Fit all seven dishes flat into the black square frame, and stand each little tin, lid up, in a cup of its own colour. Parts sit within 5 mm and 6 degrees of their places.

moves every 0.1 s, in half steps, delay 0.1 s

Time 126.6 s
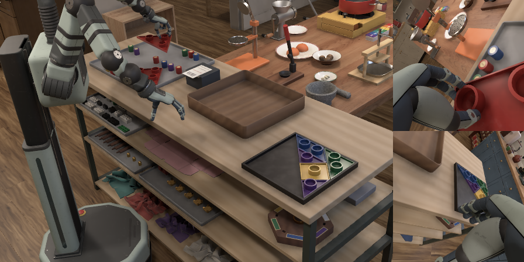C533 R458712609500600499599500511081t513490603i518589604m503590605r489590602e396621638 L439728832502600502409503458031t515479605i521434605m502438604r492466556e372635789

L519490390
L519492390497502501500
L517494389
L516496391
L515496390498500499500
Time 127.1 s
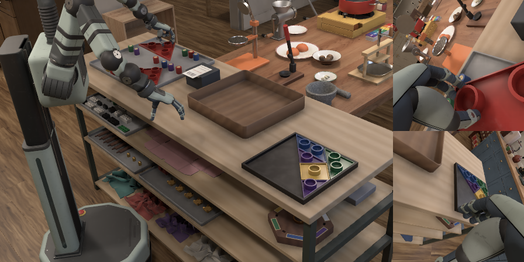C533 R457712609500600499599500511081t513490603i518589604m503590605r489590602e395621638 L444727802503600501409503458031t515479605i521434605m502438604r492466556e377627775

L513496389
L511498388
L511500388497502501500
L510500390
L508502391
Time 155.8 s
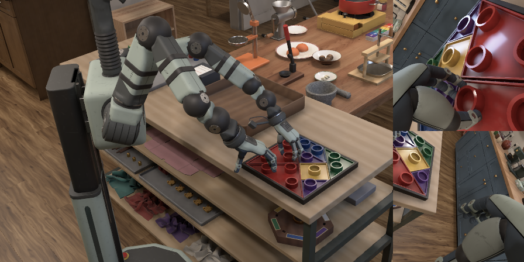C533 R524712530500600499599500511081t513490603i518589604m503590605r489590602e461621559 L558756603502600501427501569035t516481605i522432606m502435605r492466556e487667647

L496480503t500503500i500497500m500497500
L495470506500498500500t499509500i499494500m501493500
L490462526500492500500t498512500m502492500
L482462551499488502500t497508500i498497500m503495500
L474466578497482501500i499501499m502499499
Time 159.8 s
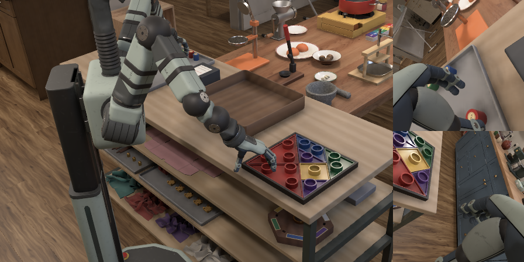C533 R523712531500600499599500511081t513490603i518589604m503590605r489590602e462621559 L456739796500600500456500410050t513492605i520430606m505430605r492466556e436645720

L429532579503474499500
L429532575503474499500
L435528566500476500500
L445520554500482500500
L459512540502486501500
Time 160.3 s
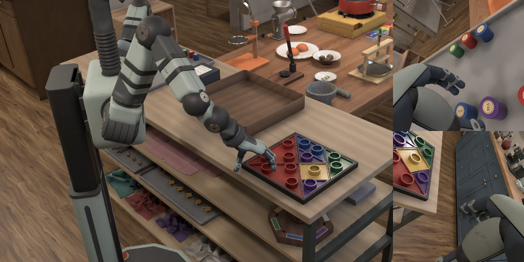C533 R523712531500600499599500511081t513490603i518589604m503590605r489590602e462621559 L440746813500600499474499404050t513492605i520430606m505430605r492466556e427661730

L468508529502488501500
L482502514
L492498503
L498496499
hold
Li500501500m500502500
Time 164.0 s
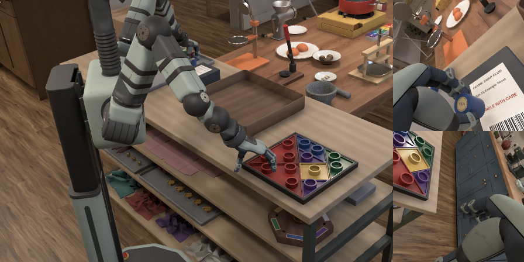C533 R523712531500600499599500511081t513490603i518589604m503590605r489590602e462621559 L479732761500600500440500420023t513481604i520446605m506445605r492464547e447630699

L563498410500518500500
L564498409500520500500
L564498409500520500500
L561500409500518500500
L561502409498518499500
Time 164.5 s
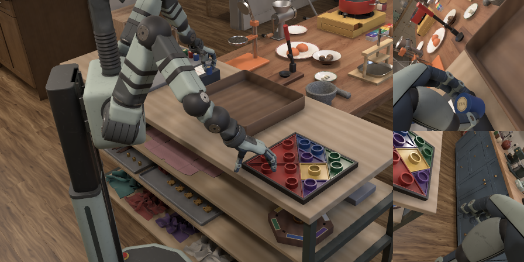C533 R523712530500600499599500511081t513490603i518589604m503590605r489590602e462621559 L498732734500600501426500433023t513481604i520446605m506445605r492464547e455628684

L561502409498520499500
L560502411500520500500
L561502409500518500500
L561502409498518499500
L563502410499520497500
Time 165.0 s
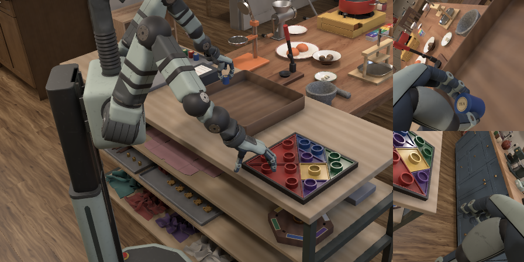C533 R523712530500600499599500511081t513490603i518589604m503590605r489590602e462620559 L516734709500600500415500447023t513481604i520446605m506445605r492464547e462629669

L562502412501520498500
L560502411500518500500
L561502409500518500500
L558504410500518500500
L559504409498520499500e518520476
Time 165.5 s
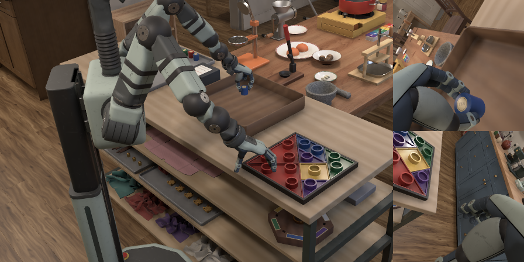C533 R523712530500600499599500511081t513490603i518589604m503590605r489590602e462620559 L533735684500600501407500463023t513481604i520446605m506445605r492464547e468633656

L560502411499520497500e517520488
L560502411501518498500e520522496
L558502410500518500500e524526492
L558502410498520499500e527530495
L559502409498520499500e530536492
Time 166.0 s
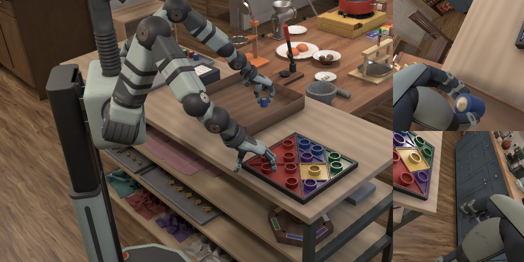C533 R523712530500600499599500511081t513490603i518589604m503590605r489590602e462621559 L548736661500600500402500479023t513481604i520446605m506445605r492464547e473639653

L559504413500518500500e532542493
L557508412501518498500e535552483
L557512412499518497500e535560481
L557514412498518499500e536568480
L557516414500518500500e535580477
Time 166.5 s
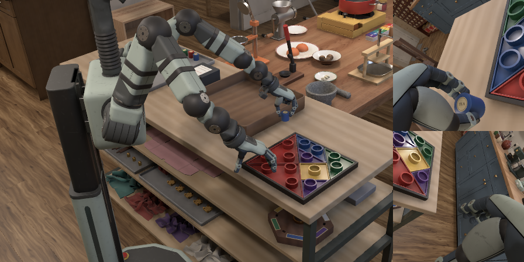C533 R523712530500600499599500511081t513490603i518589604m503590605r489590602e462620559 L565739636500600500400500497023t513481604i520446605m506445605r492464547e482653649

L549520426501516498500e531584477
L537524445499512497500
L520528467499508497500
L507530486
L500520496
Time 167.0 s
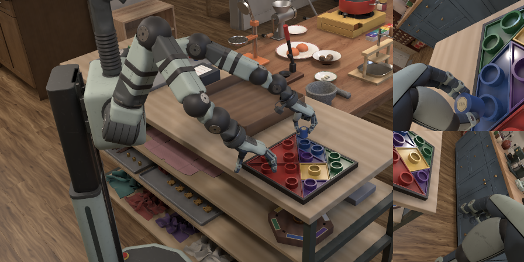C533 R524712530500600499599500511081t513490603i518589604m503590605r489590602e461621559 L575746620500600500400500508023t513481604i520446605m506445605r492464547e487670644

L498506504500500500500
L498498504
hold
hold
L496502503499500502500
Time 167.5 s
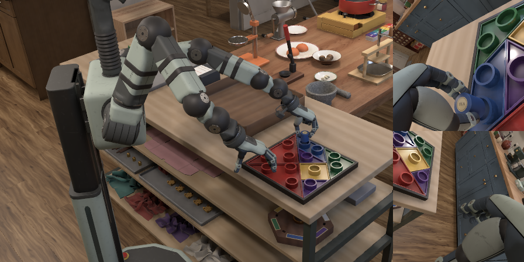C533 R523712530500600499599500511081t513490603i518589604m503590605r489590602e461621559 L575748620500600500400500508023t513481604i520446605m506445605r492464547e487671644

L497506501
L497510501501500503500
L496510503
L496510503
L496508503
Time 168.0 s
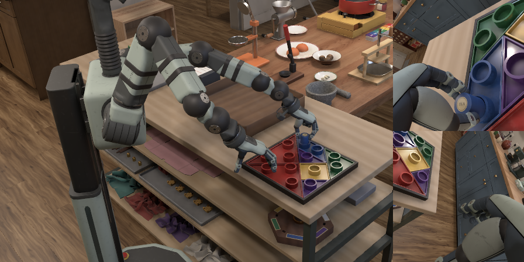C533 R523712530500600499599500511081t513490603i518589604m503590605r489590602e461621559 L576751620498600501400498508023t513481604i520446605m506445605r492464547e488674643

L497510501
L497510501
L495508502
hold
hold
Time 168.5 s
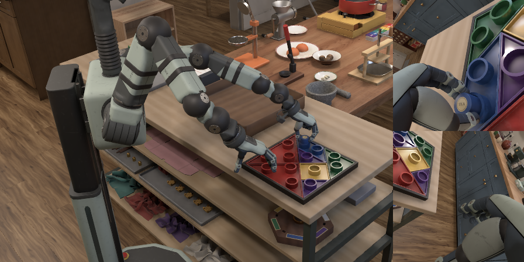C533 R523712530500600499599500511081t513490603i518589604m503590605r489590602e461621559 L576753620498600501400498509025t513482605i521445606m505445605r492464547e488676643

hold
L496500503t501492499i500504499m499504499
L496498503t500499500i500500501m500501500
Lt500501500i500499500m500499500
L496496503
Lt500501500i500499500m500499500
L497492501i500499500m500499500
L497480501t500504500i499495500m500494500
L496468505t500507500i499490500m500490500r500501504
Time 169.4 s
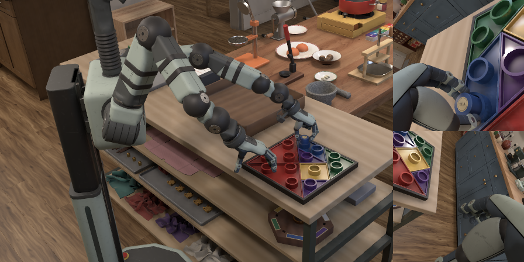C533 R524712530500600499599500511081t513490603i518589604m503590605r489590602e461621559 L576752620498600501400498508028t512484605i521443606m505443605r492464547e488675643

L485464526498492499500t500507500i500489500m500490500
L473464551498486499500t500504500r500500505
L463470578500480500500t500501500r500501505
L454478591500474500500t500499500
L449480598500472500500r500501503
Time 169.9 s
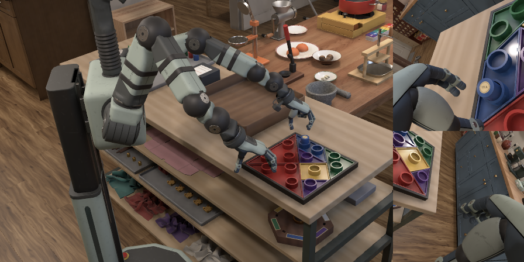C533 R523712530500600499599500511081t513490603i518589604m503590605r489590602e461621559 L570743632499600500400499496046t512490605i520432606m505432605r492465553e484658651

L448480599500472500500
L446482598500472500500
L445486596502472501500
L443488597502472501500
L444492595500472500500
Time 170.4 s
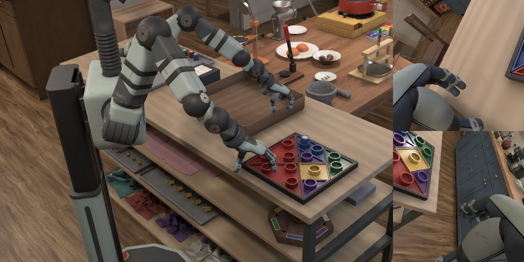C533 R523712530500600499599500511081t513490603i518589604m503590605r489590602e461621559 L556739659499600500405499470045t512489605i520432606m505432605r492466555e477644663

L442494594500472500500
L438496592499472502500
L435496593499470502500
L436496591500470500500
L434494588502472501500
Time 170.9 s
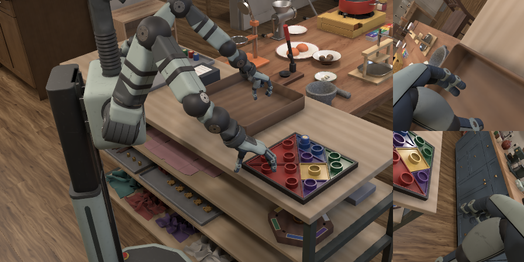C533 R523712530500600499599500511081t513490603i518589604m503590605r489590602e461621559 L538738687499600499418499443045t512489605i520432606m505432605r492466555e470637675

L431494589502470501500
L429496588500470500500
L428496585500470500500
L427494583500470500500
L427494583502470501500
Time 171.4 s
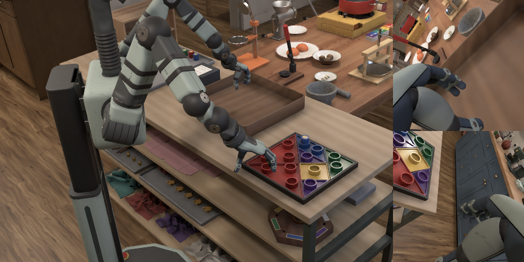C533 R523712530500600499599500511081t513490603i518589604m503590605r489590602e461621559 L521737709500600499435499424045t512489605i520432606m505432605r492466555e461633686

L426496580502472501500
L423496578500472500500
L421494577500470500500
L420494575500470500500
L418496574500470500500
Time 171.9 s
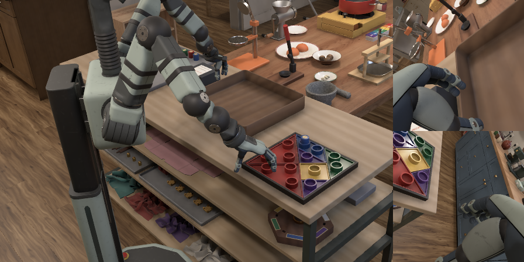C533 R523712530500600499599500511081t513490603i518589604m503590605r489590602e461621559 L501735731500600499459499409045t512489605i520432606m505432605r492466555e450630696

L417496571502470501500
L415496572502470501500
L414498568500470500500
L413500567500470500500e472502522
L412500564500470500500e496498503
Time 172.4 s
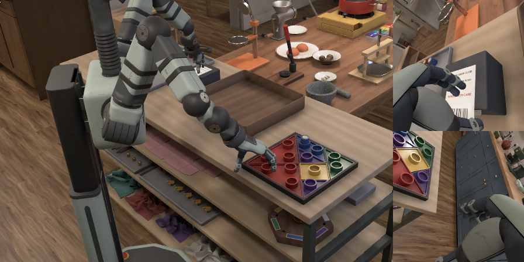C533 R523712531500600499599500511081t513490603i518589604m503590605r489590602e462621559 L475735753500600499489499401045t512489605i520432606m505432605r492466555e440630703

L410498563502470501500e516498490
L409498561501472503500e525504490
L410502559500472500500e519512502
L408504558500470500500e515518514
L404510556500470500500e500522527
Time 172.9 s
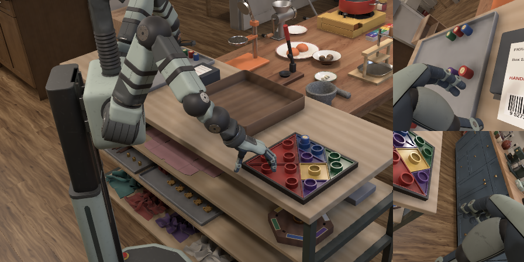C533 R524712530500600499599500511081t513490603i518589604m503590605r489590602e462621559 L454735768500600499514499401045t512489605i520432606m505432605r492466555e444632703

L403512555502472501500
L402516553502470501500e487528540
L403514549500470500500e495532538
L402514548500472500500
L401514546502472501500
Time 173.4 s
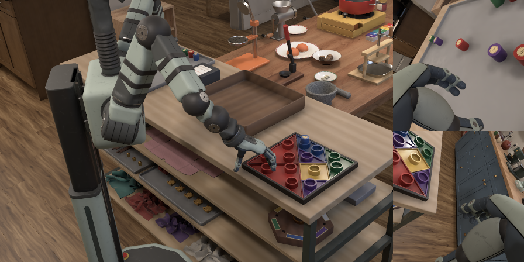C533 R523712531500600499599500511081t513490603i518589604m503590605r489590602e462621559 L427739784500600499541499409045t512489605i520432606m505432605r492466555e439640714

L401514544502472501500
L398514542500472500500e472542540
L398514542500472500500e477548538
L401512539502472501500e471548537
L409512532502476501500
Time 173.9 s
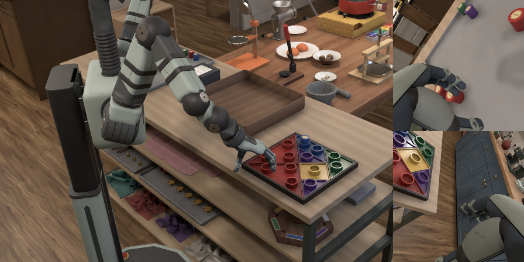C533 R523712531500600499599500511081t513490603i518589604m503590605r489590602e462621559 L400743796500600499564499423045t512489605i520432606m505432605r492466555e431651725

L424512526502480501500
L446516516500486500500
L467520509500492500500
L485514504502496501500
hold
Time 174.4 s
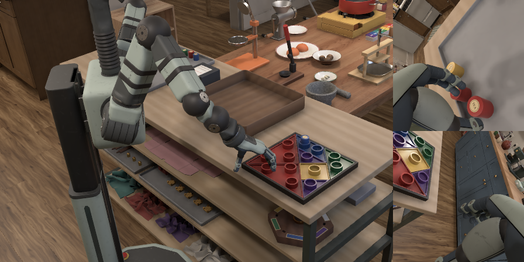C533 R523712531500600499599500511081t513490603i518589604m503590605r489590602e462621559 L385748802500600500574500433045t512489605i520432606m505432605r492466555e424659730

L499498497
hold
hold
hold
L499498497
L500498496
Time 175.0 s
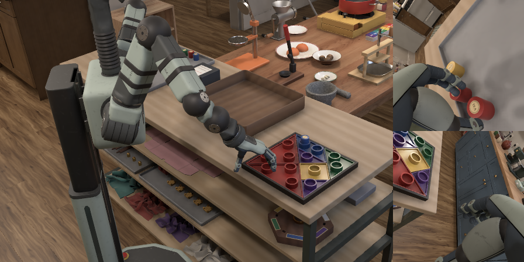C533 R523712531500600499599500511081t513490603i518589604m503590605r489590602e462621559 L385748802500600500574500433045t512489605i520432606m505432605r492466555e424659730

hold
hold
hold
L497512496t500497500i500503500m500504500
L497526496t500495500i500505500m500505500
